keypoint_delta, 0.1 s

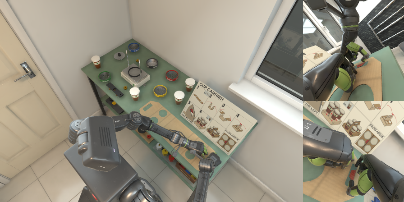R 326 1257 432, 1 100 1, 73 -1 68, 29, tips 16 16 107, 16 78 107, 7 44 74, -10 40 66, -22 39 60. L 297 1256 466, 55 80 -24, -74 60 30, 0, tips 21 -44 80, 17 -48 124, 7 -44 75, -10 -40 66, -22 -38 60. Base. Camera 1266, -2 81 59, 100 3 0

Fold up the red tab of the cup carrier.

R500506500505501504499500498t500500500i500499500m500500500r500500500l500500499 L498512501496504504497504504t500500500i503515493m500500500r500500500l500500500
